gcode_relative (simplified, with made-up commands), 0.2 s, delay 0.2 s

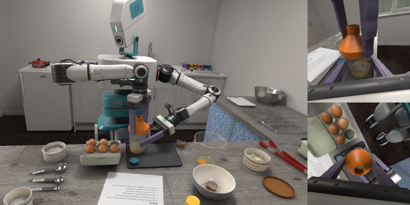R 399 5 125, 3 3 -100, -72 69 0, 94. L 397 5 62, 19 -92 -34, -98 -20 0, 81. Base. Camera 1180 -193 537, -89 30 -34, 28 96 8

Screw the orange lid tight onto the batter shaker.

T1 G91 G1 X-0.2 Y-0.7 Z-1.6 A-0.7 B0.7 C0.0 S76.7
T2 G91 G1 X-0.5 Y-0.7 Z-0.1 A0.0 B0.0 C0.0 S64.5
